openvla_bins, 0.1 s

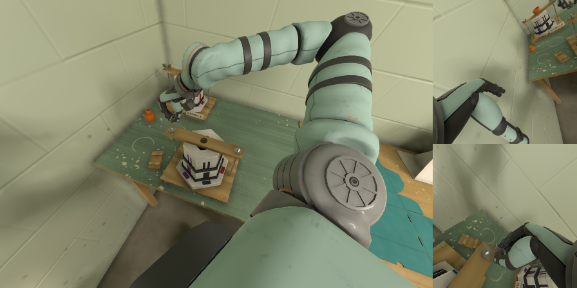R -138 -84 459, -9 61 78, -93 -33 15, 10, tips 13 27 105, 18 48 106, 4 50 105. L -456 117 164, -10 61 78, 38 75 -54, 81, tips 13 11 103, 18 -88 105, 3 -90 105. Base. Head -42 46. Camera 567, 10 -62 -78

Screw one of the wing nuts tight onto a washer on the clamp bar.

126 131 129 128 127 127 0 128 128 128 128 128 128 128 128 128 128 128 128 128 128 128 254 128 128 128 128 128 128 128 128 128 128 128 128 128 128
